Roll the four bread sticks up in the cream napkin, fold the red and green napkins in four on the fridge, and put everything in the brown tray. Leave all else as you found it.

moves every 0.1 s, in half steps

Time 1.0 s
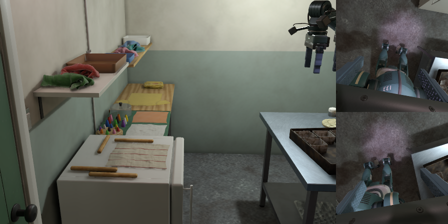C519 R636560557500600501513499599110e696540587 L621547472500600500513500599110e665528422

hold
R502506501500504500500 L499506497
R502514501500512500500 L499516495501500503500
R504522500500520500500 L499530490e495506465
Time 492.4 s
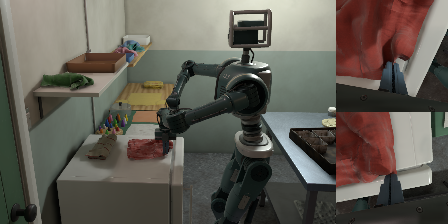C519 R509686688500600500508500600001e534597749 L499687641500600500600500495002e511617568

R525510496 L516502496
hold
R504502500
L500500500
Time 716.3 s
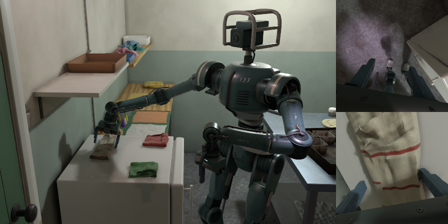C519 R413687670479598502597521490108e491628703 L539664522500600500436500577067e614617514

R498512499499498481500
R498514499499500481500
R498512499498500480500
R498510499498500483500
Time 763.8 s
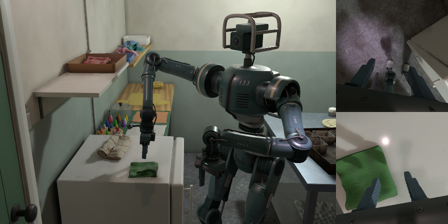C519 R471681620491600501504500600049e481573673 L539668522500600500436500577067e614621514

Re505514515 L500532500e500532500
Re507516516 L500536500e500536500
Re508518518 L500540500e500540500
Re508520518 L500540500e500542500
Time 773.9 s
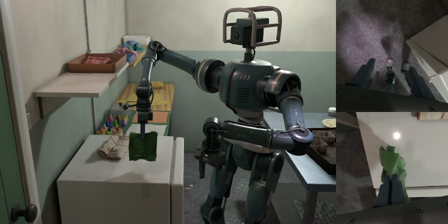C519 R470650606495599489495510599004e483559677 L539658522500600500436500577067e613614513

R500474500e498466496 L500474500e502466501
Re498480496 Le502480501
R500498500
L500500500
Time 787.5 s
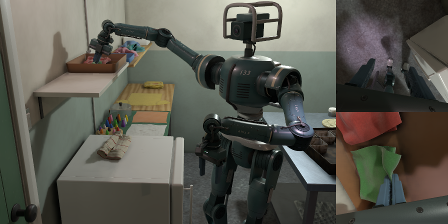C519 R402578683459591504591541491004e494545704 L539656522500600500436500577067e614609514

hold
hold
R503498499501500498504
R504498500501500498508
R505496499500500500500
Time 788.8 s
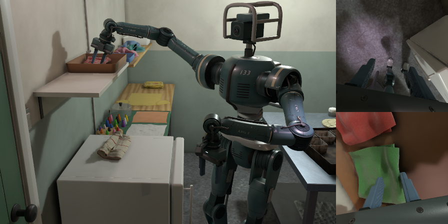C519 R405577683460591504591541491037e496544706 L539656522500600500436500577067e614609514

R505496499500500500505
R507498500
R507498500500500500507
R505498499
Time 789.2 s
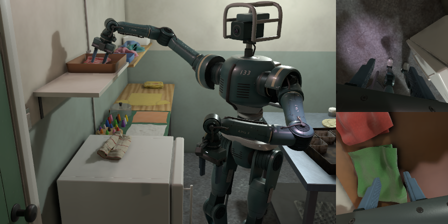C519 R407576683460591504591541491049e497544707 L539656522500600500436500577067e614609514

R504496500
hold
hold
hold
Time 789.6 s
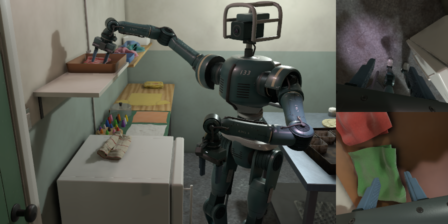C519 R407576683459591504591541491049e497544708 L539656522500600500436500577067e614609514

R503484499500500504500
R505464499499500509500
R511448497502500513500
R515442497503500515500
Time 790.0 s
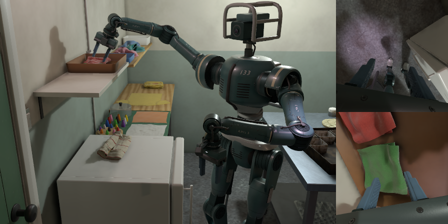C519 R409568682453588505588547492049e500541709 L539656522500600500436500577067e614609514

R520446498502500517500e524490526
R525454496502500517500
R532460493503500515500
R539462493501500514500
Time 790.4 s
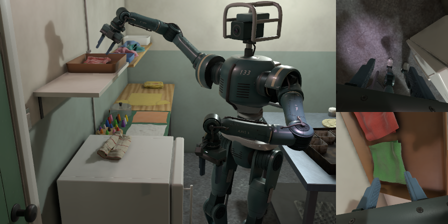C519 R415558682443582506581558492049e506539715 L539656522500600500436500577067e614609514

R547466491501500514500
R554470490502500513500
R561476487502500513500
R564480486502500513500
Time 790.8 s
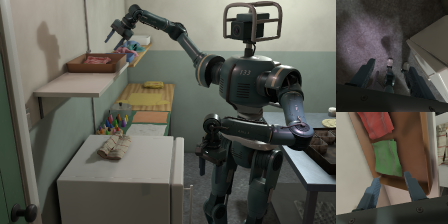C519 R427552679434575506575566493049e513539723 L539656522500600500436500577067e614609514

R554488490501500510500
R540494491500500507500
R519500495
R505500499
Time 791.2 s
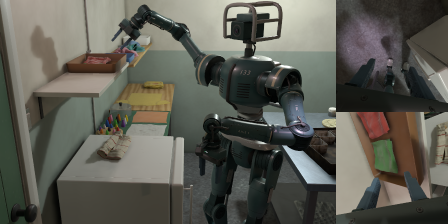C519 R434551678431572507572569493049e518540727 L539656522500600500436500577067e614609514

hold
hold
R523500509
R550504518499498497500
R574508527499498495500
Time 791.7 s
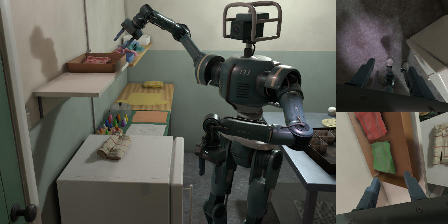C519 R439551680431573506572569493049e520542730 L539656522500600500436500577067e614609514

R589514534500500493500
R587520533501500491500e521550543
R581526531501500491500e529542538
R564532529501500491500e540526530
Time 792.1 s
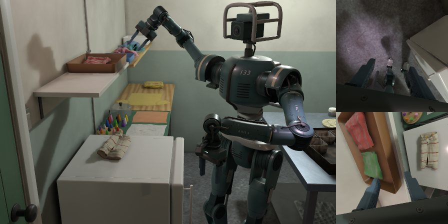C519 R457555687435576505576565493049e526552740 L539656522500600500436500577067e614609514

R554534527500500488500e548514526
R543542525499500486500e546510520
R537552524498502483500
R532566524499500481500
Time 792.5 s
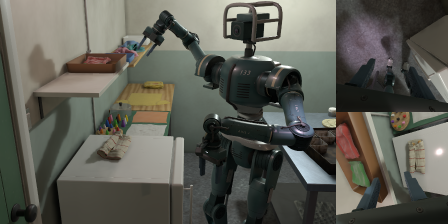C519 R467564693443582505582557492049e535556745 L539656522500600500436500577067e614609514

R529578522499500481500
R526588520499500481500
R525594517499500481500
R522598513499500481500
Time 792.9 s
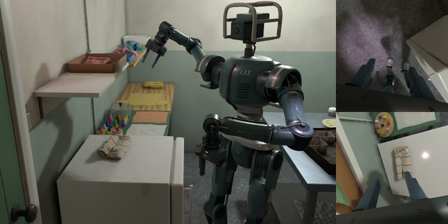C519 R473583697455589504589545492049e540564749 L539656522500600500436500577067e614609514

R517598510498500483500
R512594507498500483500
R507588504498500483500
R505586499498500483500
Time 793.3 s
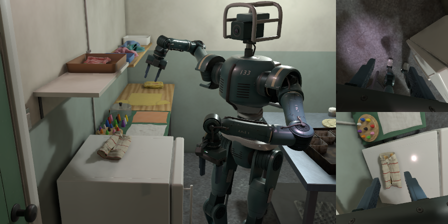C519 R476604699467594503594534491049e545566750 L539655522500600500436500577067e614609514

R503584495499500486500
R502584492498500487500
R502586489498500487500
R499584486498500487500
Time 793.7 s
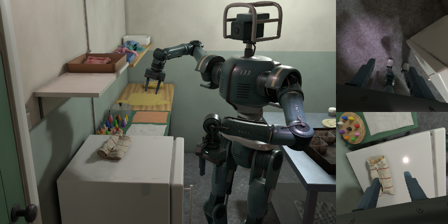C519 R476622697476597502597524491049e541566750 L539656522500600500436500577067e614609514

R498586483499500486500
R495584481498500487500e448518490
R494582478498500487500e444522488
R495564481499500490500e453520489
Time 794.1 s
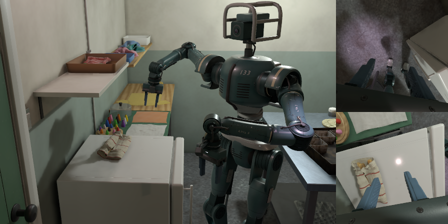C519 R475641693486599501599514490049e530569748 L539656522500600500436500577067e614609514

R495546485500500493500
R498522492
R499506497
hold
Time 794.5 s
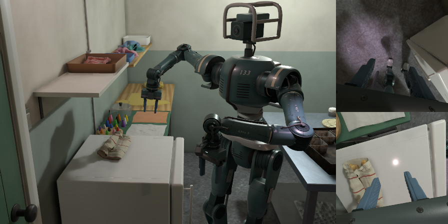C519 R475647692490599501599511490049e525571746 L539656522500600500436500577067e614609514

hold
R493514491
R486530480499500497497
R476544470
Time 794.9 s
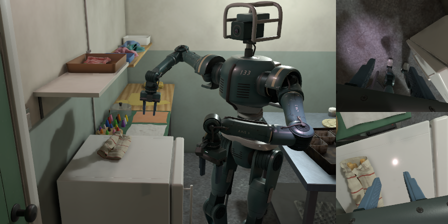C519 R473651689491600501599509490046e522572745 L539656522500600500436500577067e614609514

R468550463499500497497
R463552460499500497500
R460548461499500497497
R459546462500500496500
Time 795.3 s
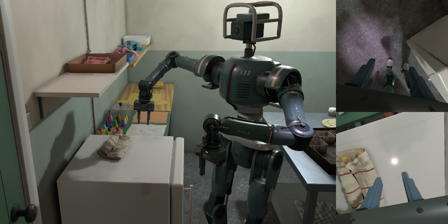C519 R465662680493600501599507491040e509581739 L539656522500600500436500577067e614609514

R457542463
R454536464499500497500
R450532466499500497497
R448530467499500497500
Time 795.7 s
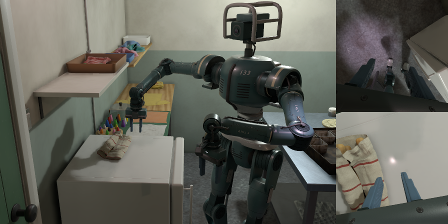C519 R454670673496600500599504490037e499590730 L539656522500600500436500577067e614609514

R445528468499502497500
R440526467
R437524470499500497497
R432520469499500497500
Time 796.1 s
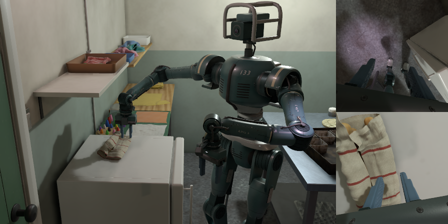C519 R441675666499600500599501490034e492598720 L539656522500600500436500577067e614609514

R433518472e466524439
R448512479501502498500
R461506484
R479502492
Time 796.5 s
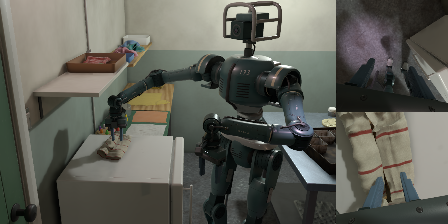C519 R431678662501600500599499489034e486602708 L539656522500600500436500577067e614609514

hold
hold
hold
R505508496
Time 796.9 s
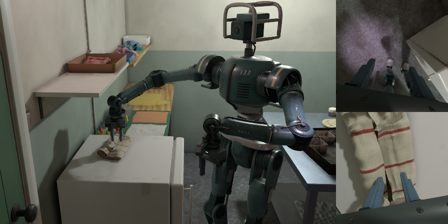C519 R431678662500600500599500489034e486603708 L539656522500600500436500577067e614609514

R508514491500500500503
R511520485
R511522485
R506522490
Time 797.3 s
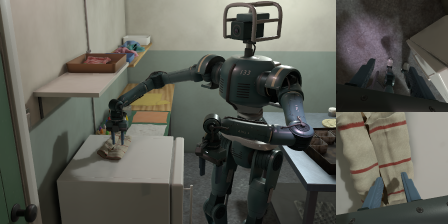C519 R433682659500600500599500489037e486604706 L539656522500600500436500577067e614609514

R501518494
R497514498
R494510499
R490508501
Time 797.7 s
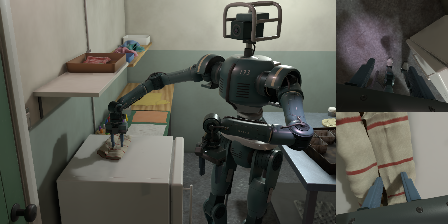C519 R432685659500600500599500489037e485606705 L539656522500600500436500577067e614609514

R487506502
R490504501
R496504500
hold
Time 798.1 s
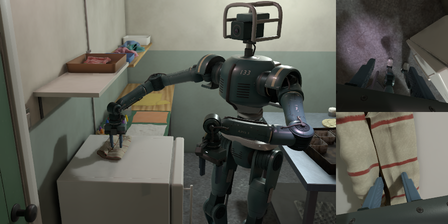C519 R430686659500600500599500489037e485607703 L539656522500600500436500577067e614609514

hold
hold
R502502501500500500497
R503500499500500500494
R503500499
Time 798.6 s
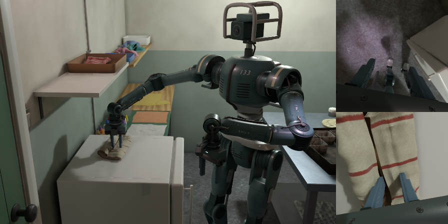C519 R430686659500600500599500489031e485607703 L539656522500600500436500577067e614609514

R503500499500500500496
R504500500
hold
R503500499
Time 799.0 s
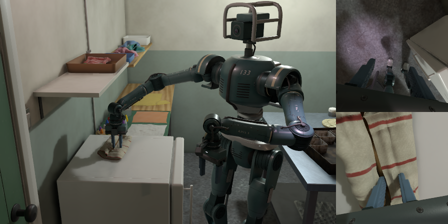C519 R431686659500600500599500489027e485607704 L539656522500600500436500577067e614609514

R503500499500500500495
R504500500
R504500500500500500496
hold
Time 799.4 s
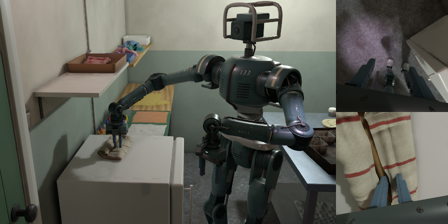C519 R432686659500600500599500489018e485606704 L539656522500600500436500577067e614609514

R503500499500500500497
R503500499
R503500499500500500497
R504500500
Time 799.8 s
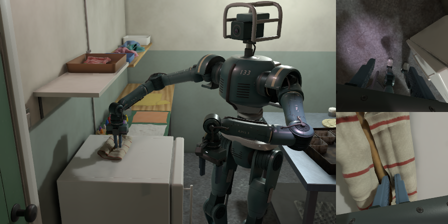C519 R432686659500600500599500489012e486606705 L539656522500600500436500577067e614609514

R504500500500500500497
R503500499
R503500499
R503500499
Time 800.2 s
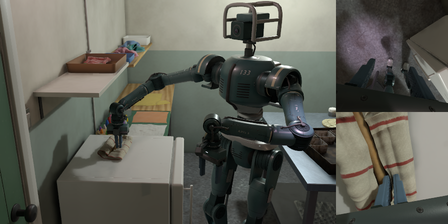C519 R433686659500600500599500489007e486606705 L539656522500600500436500577067e614609514

R503500499
R503500499500500500497
R504500500500500500493
hold
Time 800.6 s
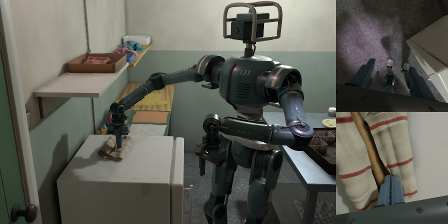C519 R434686659500600500599500489001e486606706 L539656522500600500436500577067e614609514

R502500501
hold
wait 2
R501492498
R503484499
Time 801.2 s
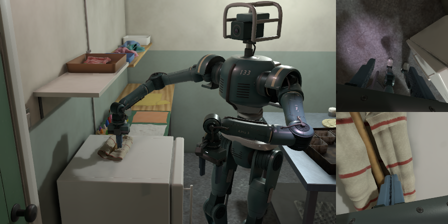C519 R434685658500600500599500489001e486606706 L539656522500600500436500577067e614609514

R504476500
R507474500
R510472499
R513474501
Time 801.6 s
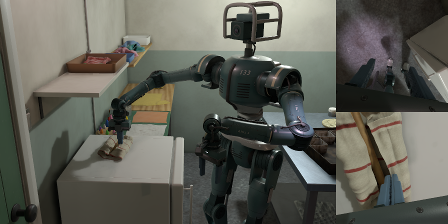C519 R436679658500600500599500489001e486603709 L539656522500600500436500577067e614609514

R519476499
R522478499
R524482498
R527490497
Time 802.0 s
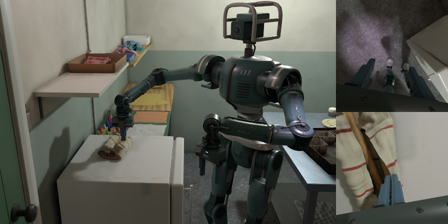C519 R441675658500600500599500489001e488601712 L539656522500600500436500577067e614609514

R527496497
R527502497
R529504498
R529508498
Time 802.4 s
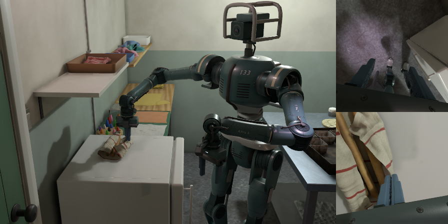C519 R447675658500600500599500489001e489600715 L539656522500600500436500577067e614609514

R523508497
R515508497
R508504498
hold
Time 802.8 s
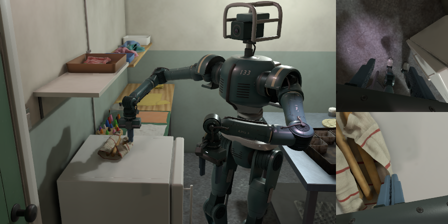C519 R450677657500600500599500489001e490600716 L539656522500600500436500577067e614609514

hold
hold
R500500500
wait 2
R507504500
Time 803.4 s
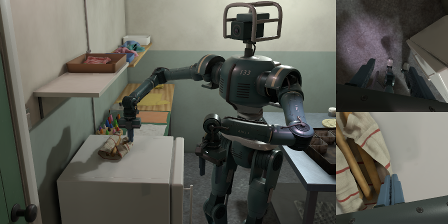C519 R450677657500600500599500489001e490600716 L539656522500600500436500577067e614609514

R514510499
R522516499
R526520499
R524522498
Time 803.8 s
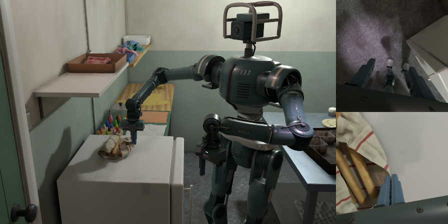C519 R455680657500600500599500489001e490601717 L539656522500600500436500577067e614609514

R523524497
R521528496
R516528496
R511524497
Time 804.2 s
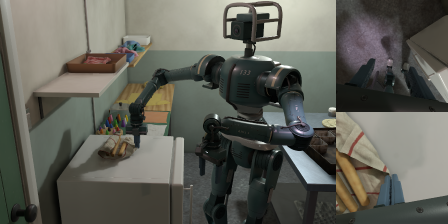C519 R459686656500600500599500489001e491602717 L539656522500600500436500577067e614609514

R507518500
R502508501
hold
R500500500
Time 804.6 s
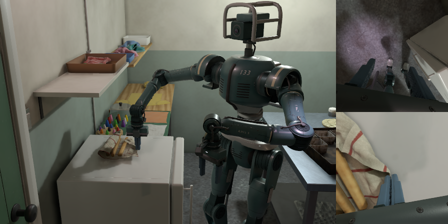C519 R459688656500600500599500489001e491603716 L539656522500600500436500577067e614609514

hold
hold
hold
hold
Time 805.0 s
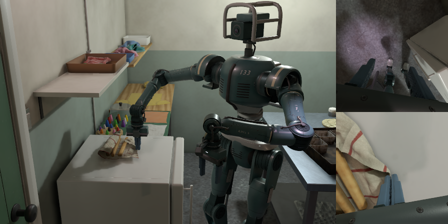C519 R459688656500600500599500489001e491603716 L539656522500600500436500577067e614609514

hold
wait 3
R503502499
R504502498
R506504497
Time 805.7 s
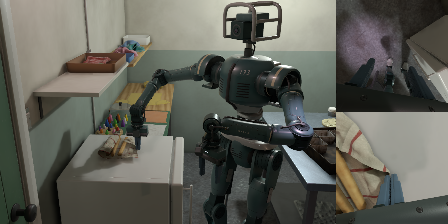C519 R460688656500600500599500489001e491603716 L539656522500600500436500577067e614609514

R509504496
R511502497
R511502497
R511502497
